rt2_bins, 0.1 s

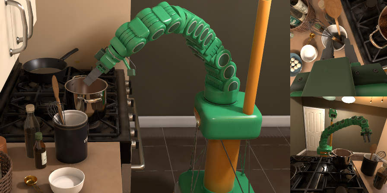R 691 549 298, 66 -5 -75, -18 -98 -10, 28. Camera 635 2005 926, -9 -90 -43, -100 8 4

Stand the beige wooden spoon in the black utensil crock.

1 128 128 128 128 128 128 177
